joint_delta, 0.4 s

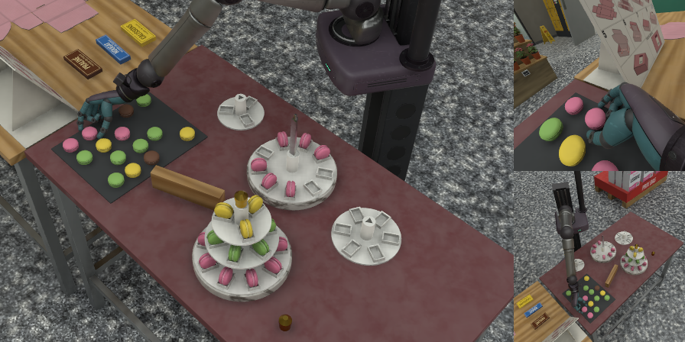R joints 1 76 -5 65 -22 -19 80, 808 8 23, 46 54 -71, 77 -64 1, 31, tips 15 15 125, 15 79 125, 6 44 74, -10 40 66, -21 39 60. Torso joints 752. Base. Camera 665 1454 1439, -15 -64 -75, -98 22 1

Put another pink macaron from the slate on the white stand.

R501501501498498502501492t500506500i500494500m500500500r500500500l500500500 B500500500
